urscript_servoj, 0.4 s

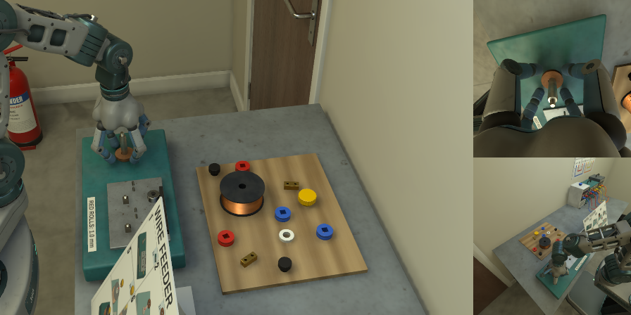R joints -68 33 7 126 0 47 92, 371 328 72, 0 0 -100, 54 -84 0, 54, tips 0 -37 158, 36 0 158, 0 36 158, -36 0 158. Torso joints 583. Base. Camera 397 -698 959, 17 72 -67, 98 -21 2
servoj([-1.1841, 0.5736, 0.1162, 2.1942, -0.0021, 0.8271, 1.6092])
rq_move(169)
set_thumb([0.000, -0.037, 0.158])
set_index([0.036, 0.000, 0.158])
set_middle([0.000, 0.036, 0.158])
set_ring([-0.036, 0.000, 0.158])
set_torso([0.583])
set_base([0.000, 0.000, 0.0000])

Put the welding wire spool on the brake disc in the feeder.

servoj([-1.1800, 0.5717, 0.0243, 2.1521, -0.0070, 0.9472, 1.6111])
rq_move(170)
set_ring([-0.037, 0.000, 0.158])
set_base([0.000, 0.000, 0.0001])
